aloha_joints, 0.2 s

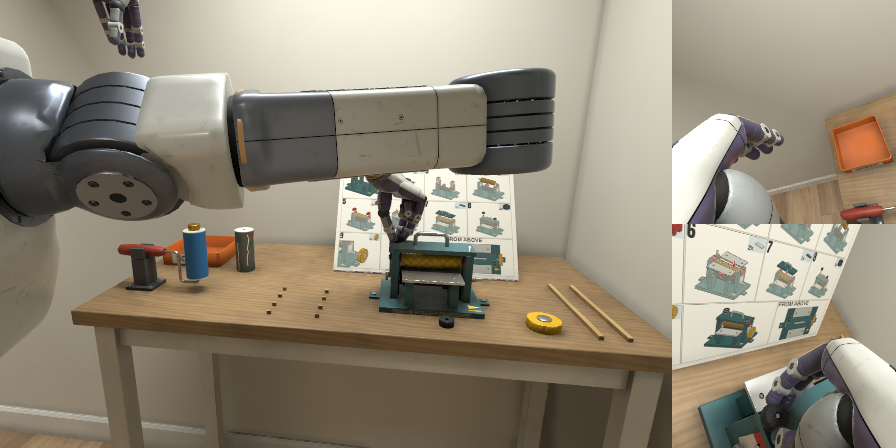R joints 42 96 -44 110 56 -84 88, 432 -590 128, 1 -1 -100, 36 -93 1, 13, tips 7 31 123, 25 58 125, 11 61 125, -10 41 57, -22 41 52. L joints 125 -3 -70 65 -101 107 -114, 511 -98 476, 0 0 -100, -100 0 0, 96, tips 15 12 123, 21 -106 124, 4 -106 125, -13 -107 122, -28 -104 102. Torso joints 615. Base. Camera -299 -344 335, 96 -16 -24, -16 -99 1
[2.173, -0.049, -1.225, 1.132, -1.764, 1.865, -1.997, 1.00, 0.015, 0.012, 0.123, 0.021, -0.106, 0.124, 0.004, -0.106, 0.125, -0.013, -0.107, 0.122, -0.028, -0.104, 0.102, 0.728, 1.669, -0.765, 1.919, 0.973, -1.472, 1.540, 0.13, 0.007, 0.031, 0.123, 0.025, 0.058, 0.125, 0.011, 0.061, 0.125, -0.010, 0.041, 0.057, -0.022, 0.041, 0.052, 0.615, 0.000, 0.000, 0.000]

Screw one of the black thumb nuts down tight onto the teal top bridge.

[2.173, -0.050, -1.225, 1.131, -1.764, 1.865, -1.997, 1.00, 0.015, 0.012, 0.123, 0.021, -0.106, 0.124, 0.004, -0.106, 0.125, -0.013, -0.107, 0.122, -0.028, -0.104, 0.102, 0.729, 1.666, -0.763, 1.916, 0.977, -1.479, 1.536, 0.00, 0.025, 0.066, 0.107, 0.021, 0.041, 0.117, 0.005, 0.040, 0.115, -0.010, 0.041, 0.057, -0.021, 0.041, 0.052, 0.615, 0.000, 0.000, 0.000]
